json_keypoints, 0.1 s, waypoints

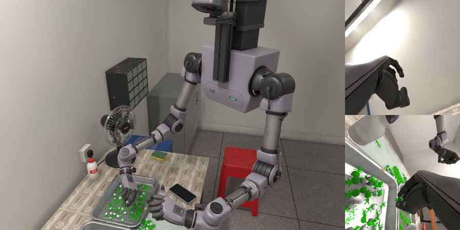R 519 -192 841, 57 19 -80, -13 98 13, 8, tips 15 34 125, 21 57 126, 5 55 125, -12 42 58, -28 39 52. L 558 98 1062, 56 -71 -42, -32 29 -90, 14, tips 15 -26 108, 23 -67 110, 5 -44 74, -11 -40 66, -27 -38 59. Base. Camera 913 704 1797, -55 -71 -45, -79 62 -2
{"right": {"points": [450.2, -214.8, 936.7, 520.6, -206.0, 838.9, 516.8, -179.0, 842.5], "thumb": [15.2, 33.6, 124.9], "index": [21.3, 57.3, 125.9], "middle": [5.0, 55.0, 125.1], "ring": [-11.6, 41.9, 57.8], "little": [-27.6, 39.5, 52.4]}, "left": {"points": [490.1, 182.7, 1112.8, 552.2, 102.5, 1046.6, 563.0, 92.7, 1077.2], "thumb": [15.2, -26.2, 108.4], "index": [22.7, -66.5, 109.8], "middle": [5.0, -43.8, 74.1], "ring": [-11.3, -40.2, 65.8], "little": [-27.0, -37.6, 59.3]}, "base": [0.0, 0.0, 0.000]}

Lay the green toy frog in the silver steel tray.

{"right": {"points": [459.4, -195.6, 908.5, 529.4, -185.1, 811.1, 527.3, -165.4, 813.7], "thumb": [17.0, 42.8, 122.6], "index": [20.3, 50.4, 123.5], "middle": [5.0, 53.3, 124.4], "ring": [-11.4, 41.0, 58.4], "little": [-27.3, 39.6, 52.3]}, "left": {"points": [490.6, 183.8, 1112.3, 552.3, 102.6, 1046.7, 562.8, 92.9, 1077.4], "thumb": [15.2, -25.7, 108.4], "index": [22.7, -66.1, 109.8], "middle": [5.0, -43.9, 73.6], "ring": [-11.5, -39.9, 64.8], "little": [-27.0, -37.6, 59.4]}, "base": [0.4, 0.3, 0.000]}
